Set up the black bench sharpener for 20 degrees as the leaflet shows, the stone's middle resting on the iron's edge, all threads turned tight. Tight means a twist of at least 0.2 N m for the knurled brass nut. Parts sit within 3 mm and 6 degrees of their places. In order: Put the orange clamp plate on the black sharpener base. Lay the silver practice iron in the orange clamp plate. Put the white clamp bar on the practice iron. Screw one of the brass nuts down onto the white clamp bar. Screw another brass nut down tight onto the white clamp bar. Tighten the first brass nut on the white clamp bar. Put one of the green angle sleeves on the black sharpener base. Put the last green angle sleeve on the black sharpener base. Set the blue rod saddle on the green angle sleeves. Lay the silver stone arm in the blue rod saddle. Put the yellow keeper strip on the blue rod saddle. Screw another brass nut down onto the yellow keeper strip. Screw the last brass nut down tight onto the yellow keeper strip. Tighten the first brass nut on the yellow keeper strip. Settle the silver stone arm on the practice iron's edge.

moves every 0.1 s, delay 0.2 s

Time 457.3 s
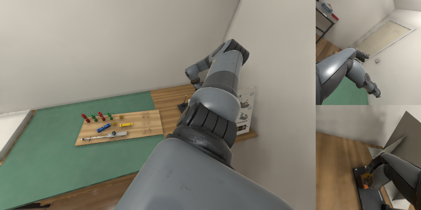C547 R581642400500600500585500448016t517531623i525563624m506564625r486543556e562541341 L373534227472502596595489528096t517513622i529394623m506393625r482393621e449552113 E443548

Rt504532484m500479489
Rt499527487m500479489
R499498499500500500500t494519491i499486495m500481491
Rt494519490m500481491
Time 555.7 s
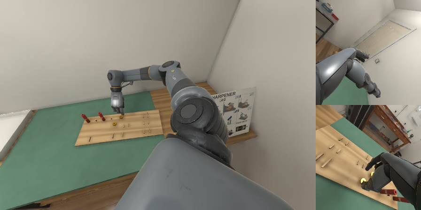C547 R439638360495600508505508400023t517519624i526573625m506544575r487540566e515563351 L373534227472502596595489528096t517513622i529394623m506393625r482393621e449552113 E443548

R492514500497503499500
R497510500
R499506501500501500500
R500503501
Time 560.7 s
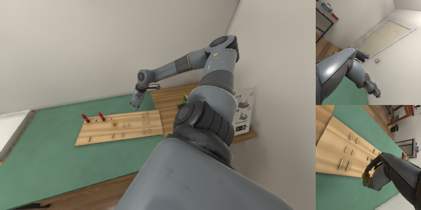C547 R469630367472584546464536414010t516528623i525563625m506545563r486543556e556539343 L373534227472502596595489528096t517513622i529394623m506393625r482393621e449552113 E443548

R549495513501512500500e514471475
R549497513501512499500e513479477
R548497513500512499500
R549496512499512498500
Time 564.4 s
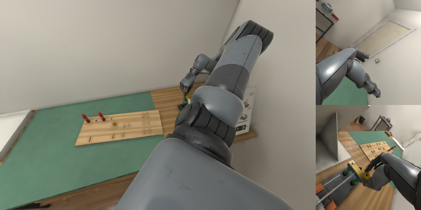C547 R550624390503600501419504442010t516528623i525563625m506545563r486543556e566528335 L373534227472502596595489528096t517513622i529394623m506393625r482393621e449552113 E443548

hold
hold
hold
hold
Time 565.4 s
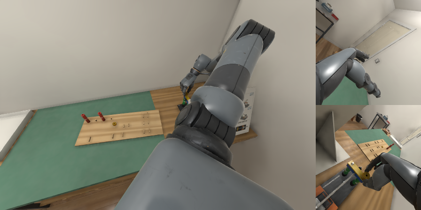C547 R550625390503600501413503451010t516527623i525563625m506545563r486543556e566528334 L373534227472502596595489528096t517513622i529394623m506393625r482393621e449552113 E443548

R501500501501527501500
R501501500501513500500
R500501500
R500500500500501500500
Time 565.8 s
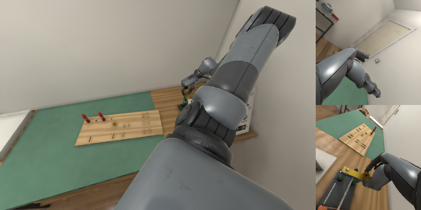C547 R550624391503600501400503493010t517527624i525563625m506545563r486543556e567521329 L373534227472502596595489528096t517513622i529394623m506393625r482393621e449552113 E443548

hold
hold
R500501500500499501500t502510498i499491497
R501501501499499503500t501503499i500497499
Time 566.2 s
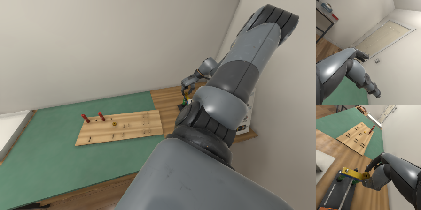C547 R550624390503600501400503494010t517527624i525563625m506545563r486543556e568520328 L373534227472502596595489528096t517513622i529394623m506393625r482393621e449552113 E443548

R506500503t500499500i500501500
R511499505t500498500i500501500
R516498507t500497500i500500499
R519498509t500496500i500498499
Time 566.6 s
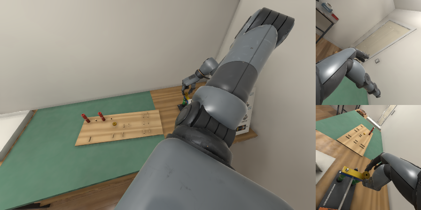C547 R552624391500600500400500493013t517527623i525567626m506545563r486543556e568521329 L373534227472502596595489528096t517513622i529394623m506393625r482393621e449552113 E443548

R519499514t500494500i500498498m500499502r500499502
R517500516m500499507r500499505
R514500505i499491498m500499509r500497506 L503499501
R507500491500500500500i499494499m500499507r500498506
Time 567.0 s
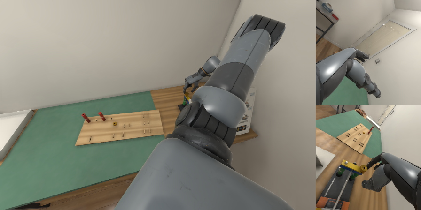C547 R557624396500600500400500494023t517522623i526578626m506544564r487542557e568524331 L373535227472502596595489528096t517513622i529394623m506393625r482393621e450552113 E443548

R497499483i500499500m500500505r500499505
R489500477i500502501r500500504 L498500497
R486500475i501509502m500501502
R485501478i501515503 L498501497
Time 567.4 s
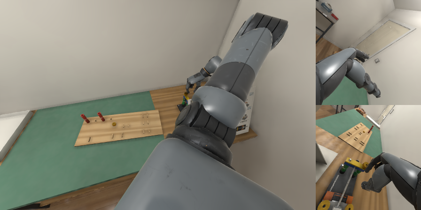C547 R559623393500600501400500495017t517520624i525562622m506543573r487540565e567523330 L373534227472502596595489528096t517513622i529394623m506393625r482393621e448552113 E443548

R487502494i501517503
R493502510i501508501
R503501518i500499500
R510500520
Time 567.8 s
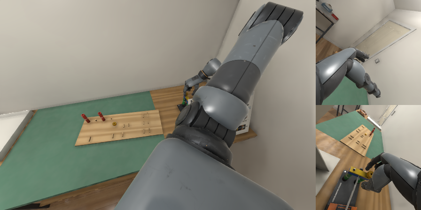C547 R555624388500600500400500494024t517520624i526576625m506544574r487540566e568519328 L373535227472502596595489528096t517513622i529394623m506393625r482393621e449553114 E443548

R513499521i499494499 L502499501
R513500519i499489499 L501499501
R511501506i499486499
R507501492i499491499 L502499501
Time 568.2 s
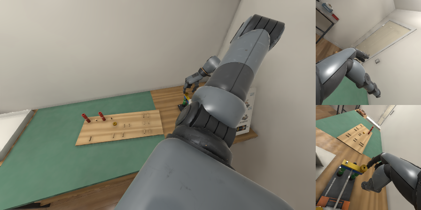C547 R558623396500600500400500494027t517519624i527581625m506544574r487540566e567524332 L373535227472502596595489528096t517513622i529394623m506393625r482393621e449553113 E443548

R499499482i500499500
R491499476
R486500474i501509502 L498501496
R485502478i501515503 L498501497
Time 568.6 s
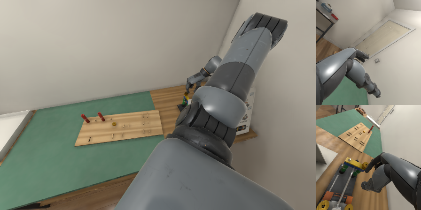C547 R559624393500600500400500494017t517520624i525562623m506544574r487540566e567523330 L373534227472502596595489528096t517513622i529394623m506393625r482393621e448552112 E443548

R488502494i501517503 L498501499
R493501509i501508501
R502501518i500499500
R510501521
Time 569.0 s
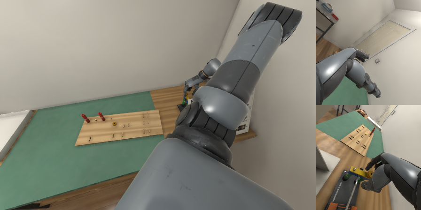C547 R555624388500600500400500494024t517520624i526576625m506544574r487540566e568519328 L373535227472502596595489528096t517513622i529394623m506393625r482393621e449553114 E443548

R513500521 L501499500
R513500518i499488499
R512501506i499486498 L501499502
R507501492 L502499502
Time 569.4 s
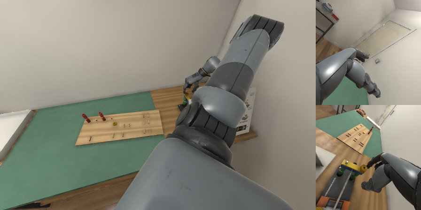C547 R557624396500600500400500494027t517519624i527581626m506544574r487540566e567524332 L373534227472502596595489528096t517513622i529394623m506393625r482393621e449553113 E443548

R498499482i500499500
R491499476i500503501 L499501497
R486500474i501509502 L498501496
R485501478i501515503
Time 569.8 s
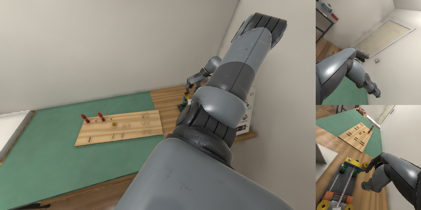C547 R559624393500600500400500494017t517520624i525562622m506544574r487540566e566523330 L373534227472502596595489528096t517513622i529394623m506393625r482393621e448552112 E443548

R487502494i501517503 L498501499
R494502510i500507501
R503501518i500499500
R510500520
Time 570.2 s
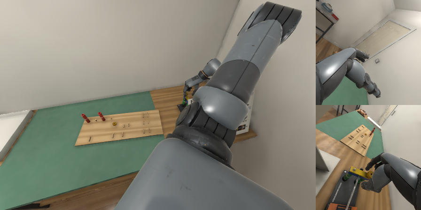C547 R555624388500600500400500494024t517520624i526576625m506544574r487540566e568518328 L373535227472502596595489528096t517513622i529394623m506393625r482393621e449553114 E443548

R512499521i499494499 L501499500
R513500519i499488499
R512501507i499486499 L501499502
R507501492i499489499 L502499502
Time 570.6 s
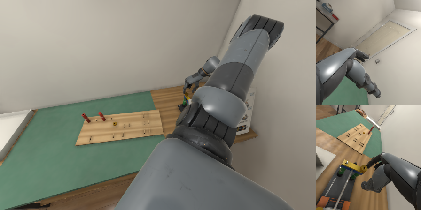C547 R557624396500600500400500494027t517519624i527582625m506544574r487540566e567524332 L373535227472502596595489528096t517513622i529394623m506393625r482393621e449553113 E443548

R498499482i500498500
R491499476i500502500
R487500474i501509502e505486487 L498501496
R486501478i501515503
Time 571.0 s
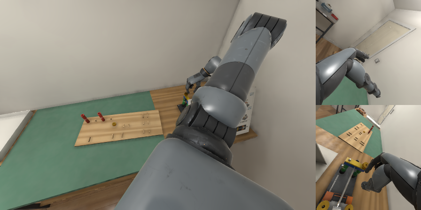C547 R559624393500600500400500494017t517520624i525561623m506544574r487540566e566523331 L373534227472502596595489528096t517513622i529394623m506393625r482393621e448552113 E443548

R488502494i501517503 L499501499
R494502510i501507501 L499500501
R502501518i500500499
R509500520i500497499 L501499501
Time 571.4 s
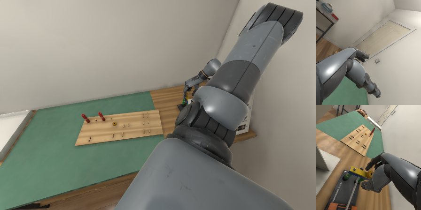C547 R555624388500600500400500494024t517520624i526576625m506544574r487540566e568519328 L373535227472502596595489528096t517513622i529394623m506393625r482393621e449553114 E443548

R512499521i499494499 L501500501
R513500519i499488499 L501500501
R512501507i499486499 L502499502
R508501492i499489499
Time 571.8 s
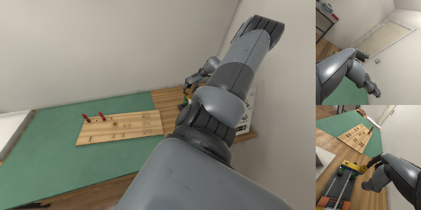C547 R557624396500600500400500494027t517519624i527582625m506544574r487540566e568525332 L373535227472502596595489528096t517513622i529394623m506393625r482393621e449553113 E443548

R499499482i500498500
R491499476i500502501
R486500475i501509502 L498501496
R486501479i501514503
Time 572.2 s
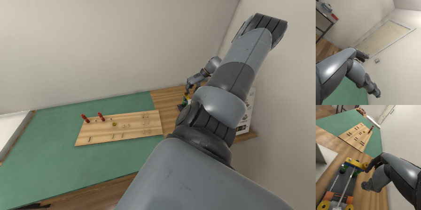C547 R559624393500600500400500494017t517520624i525562623m506544574r487540566e567524330 L373534227472502596595489528096t517513622i529394623m506393625r482393621e448553113 E443548

R488502494i501516503
R492501508i500507501 L499500501
R492501511i500501500
R491501507i500497499 L501499501
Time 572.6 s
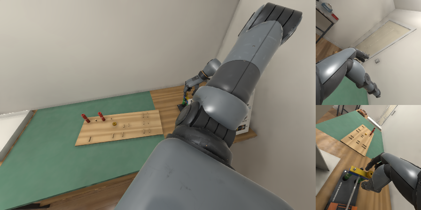C547 R555624388500600500400500494024t517520624i526575625m506544574r487540566e568519328 L373535227472502596595489528096t517513622i529394623m506393625r482393621e449553114 E443548

R492499503
R494499502
hold
R498500501 L500500501
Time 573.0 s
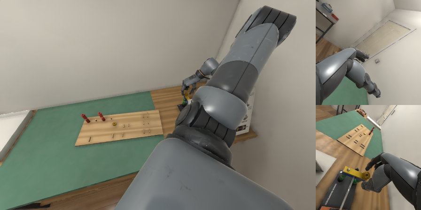C547 R551624390500600500400500494023t517519624i526573625m506544574r487540566e567520329 L373534227472502596595489528096t517513622i529394623m506393625r482393621e449553113 E443548

hold
hold
hold
hold
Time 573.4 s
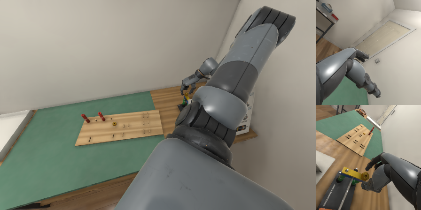C547 R551624390500600500400500494023t517519624i526573625m506544574r487540566e567521329 L373534227472502596595489528096t517513622i529394623m506393625r482393621e449553113 E443548

R513500505
R524500512
R521501517
R516502517i499492500
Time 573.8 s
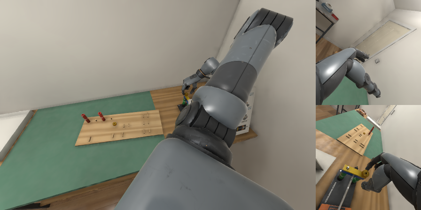C547 R554624392500600500400500494025t517520624i526577625m506544574r487540566e568521330 L373534227472502596595489528096t517513622i529394623m506393625r482393621e449553113 E443548

R512502506i499488499
R507500491i499491499 L502499500
R498499482i500498500
R491500476 L499501497
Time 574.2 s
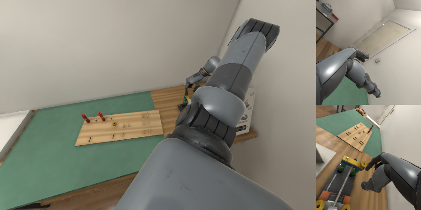C547 R559625396500600500400500494022t517519624i526572625m506544574r487540566e566526332 L373534227472502596595489528096t517513622i529394623m506393625r482393621e449553112 E443548

R487501474i501508502
R486502477i501515503
R487502493i501517503 L498501500
R493501510i500507501 L498500501
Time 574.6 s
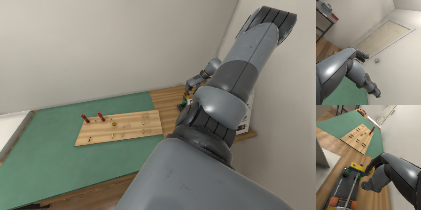C547 R557624388500600500400500494018t517520624i525564624m506544574r487540566e567520329 L373534227472502596595489528096t517513622i529394623m506393625r482393621e448553114 E443548

R502501518i500500499
R510500520i500497499 L502499501
R513499521i499494499 L502500501
R513500519i499488499 L501500501
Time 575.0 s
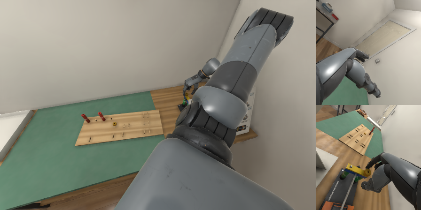C547 R555625391500600499400500493027t517520624i527581625m506544574r487540566e567521329 L373534227472502596595489528096t517513622i529394623m506393625r482393621e449553113 E443548

R512501506i498485499 L501499502
R508501492i499489499
R499499482i499496500
R491499476500500500500
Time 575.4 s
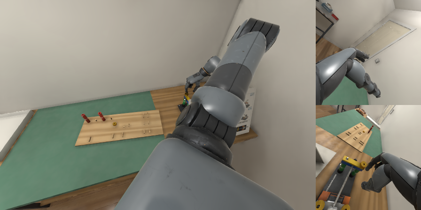C547 R559625396500600500400500494022t517519624i526571624m506544574r487540566e566526332 L373534227472502596595489528096t517513622i529394623m506393625r482393621e449553113 E443548

R486500474i500506501 L499501496
R486501479i501513502
R489502494i501515503
R495501510 L499500501
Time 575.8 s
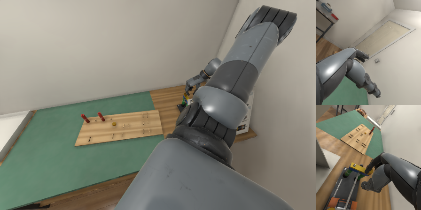C547 R557624388500600500400500494018t517520624i525564623m506544574r487540566e567520329 L373534227472502596595489528096t517513622i529394623m506393625r482393621e448553114 E443548

R502501518i500502500
R509501520i500499500 L501499501
R513500522i499494499 L501499501
R513500520i499488499
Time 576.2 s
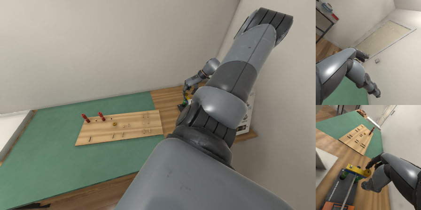C547 R555625391500600499400499494027t517520624i527581625m506544574r487540566e567521330 L373535227472502596595489528096t517513622i529394623m506393625r482393621e449553113 E443548

R512501508i498484499 L502500503
R508501492i499488499
R499499482i500497500
R491499476i500501500
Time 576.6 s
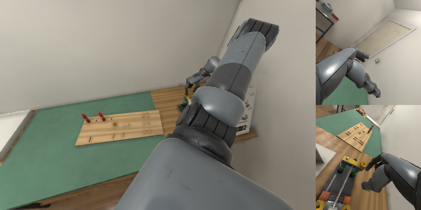C547 R559625396500600500400500494022t517519624i526571625m506544574r487540566e566526332 L373534227472502596595489528096t517513622i529394623m506393625r482393621e449553112 E443548

R487500474i501508501 L498500496
R487502477i501514503
R489502493i501517503
R492501508 L499501501
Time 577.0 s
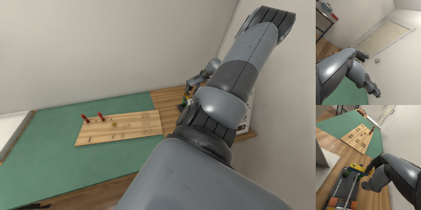C547 R557624388500600500400500494018t517520624i525563623m506544574r487540566e567520329 L373534227472502596595489528096t517513622i529394623m506393625r482393621e448553113 E443548

R492501511i500501500 L500500502
R490501508i500498500
R492500504 L500499500
R494499501
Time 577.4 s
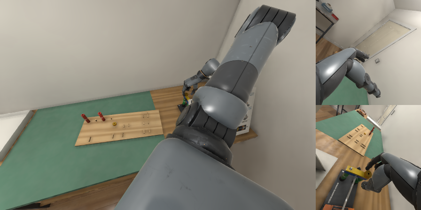C547 R553625389500600500400500494024t517520624i526575625m506544574r487540566e567520329 L373534227472502596595489528096t517513622i529394623m506393625r482393621e449553113 E443548

hold
hold
hold
R500500500 L501500500
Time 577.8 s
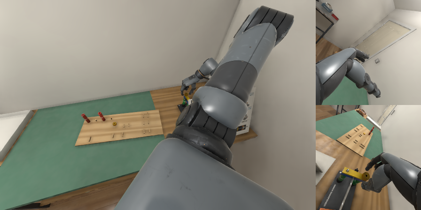C547 R551625390500600500400500494023t517519624i526573625m506544574r487540566e567520330 L373534227472502596595489528096t517513622i529394623m506393625r482393621e449553113 E443548

hold
hold
R498488499501499500500e503494493
R494477498502498500500
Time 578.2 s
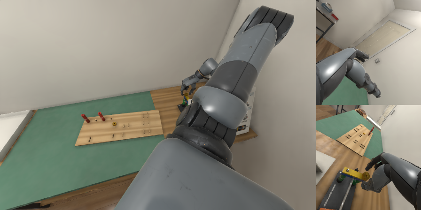C547 R551625390500600500400500494023t517519624i526573625m506544574r487540566e567520329 L373534227472502596595489528096t517513622i529394623m506393625r482393621e449553113 E443548

R483476493504494500500
R470482487507490501500
R462493485509487501500
R459503484509486500500
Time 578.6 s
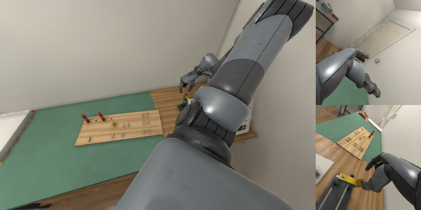C547 R545616388500600505401500487023t517519624i526573625m506544574r487540566e567515325 L373534227472502596595489528096t517513622i529394623m506393625r482393621e448553113 E443548

R458508484510486499500
R458509484510486499500
R456509483509485499500
R454507482507484499500
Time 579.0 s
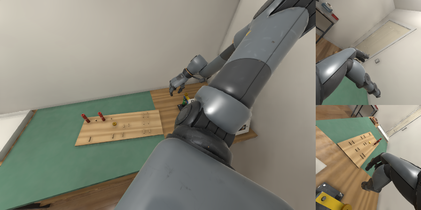C547 R527618381498598520406504467023t517519624i526573625m506544574r487540566e568511321 L373534227472502596595489528096t517513622i529394623m506393625r482393621e449553113 E443548

R453505482505484499500
R453504483504484499500
R452503483502484500500
R453501484500484500500
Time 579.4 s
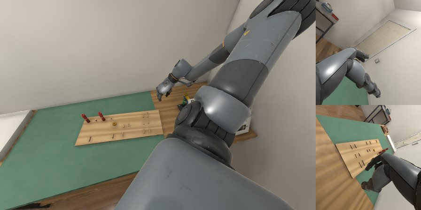C547 R507620374493596529416510446023t517519624i526573625m506544574r487540566e567512323 L373534227472502596595489528096t517513622i529394623m506393625r482393621e449553113 E443548

R453500484500484500500
R453500483500484500500
R453501483500484499500
R453503483500484498500
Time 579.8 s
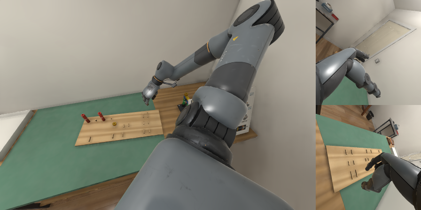C547 R485621366487595528432512427023t517519624i526573625m506544574r487540566e563519331 L373534227472502596595489528096t517513622i529394623m506393625r482393621e449553113 E443548

R453506485499484498500e482552528
R453509485498484497500
R453513485497484495500
R454517485495485493500
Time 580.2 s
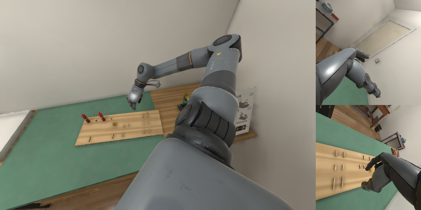C547 R464623358483596523452512413023t517519624i526573625m506544574r487540566e558538342 L373534227472502596595489528096t517513622i529394623m506393625r482393621e449553113 E443548

R455519485494486492500
R456521485494486492500
R458522486494486493500
R461523487494487493500
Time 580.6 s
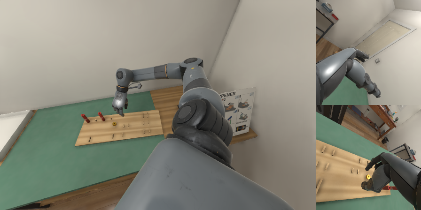C547 R444631351490599512475509404023t517519624i526573625m506544574r487540566e537560351 L373534227472502596595489528096t517513622i529394623m506393625r482393621e449553113 E443548

R467522489495489495500
R474520491496491497500
R485517495498495498500
R493512498499498499500
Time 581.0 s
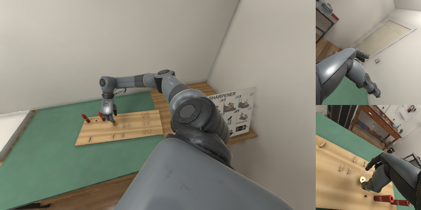C547 R429641345498600502494502400023t517519624i526573625m506544574r487540566e510571348 L373535227472502596595489528096t517513622i529394623m506393625r482393621e449553113 E443548

R498508500
R499504500
hold
hold
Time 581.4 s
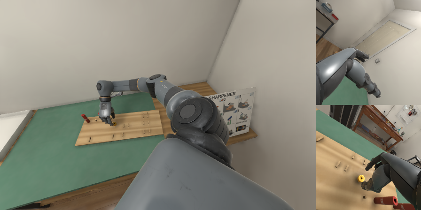C547 R426646344500600500497500400023t517519624i526573625m506544574r487540566e501575344 L373534227472502596595489528096t517513622i529394623m506393625r482393621e449553113 E443548

hold
hold
R500506500
R499513500
R499515500
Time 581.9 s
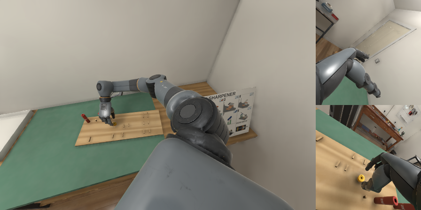C547 R426646344500600500497500400023t517519624i526573625m506544574r487540566e501575344 L373534227472502596595489528096t517513622i529394623m506393625r482393621e449553113 E443548

R499514499
R500511500
R501508500
R501504500
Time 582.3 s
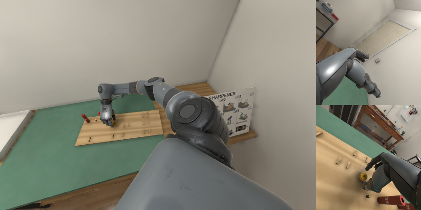C547 R425652344500600500497500400023t517519624i526573625m506544574r487540566e499578342 L373534227472502596595489528096t517513622i529394623m506393625r482393621e449553113 E443548

R500502500
hold
hold
hold
